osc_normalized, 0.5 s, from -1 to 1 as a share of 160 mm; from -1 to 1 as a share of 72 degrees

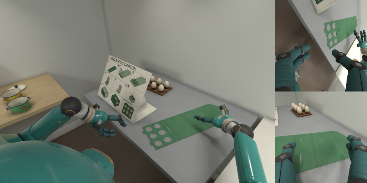R 719 -291 72, 82 45 -37, 52 -84 13, 126, tips 0 -75 146, 12 74 147, -12 74 147. L 418 89 118, 46 -46 -76, 34 -70 63, 54, tips 0 36 146, 12 -35 146, -12 -35 146. Base. Camera -14 -229 644, 76 36 -54, 40 -92 -6

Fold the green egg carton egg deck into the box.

[0.000, 0.000, 0.000, 0.000, 0.000, 0.000, -1.00, 0.000, 0.000, 0.000, 0.000, 0.000, 0.000, 0.000, 0.000, 0.000, -0.097, -0.208, -0.303, -0.019, 0.139, 0.175, 0.14, 0.000, 0.000, 0.000, 0.000, 0.000, 0.000, 0.000, 0.000, 0.000, 0.000, 0.000, 0.000]
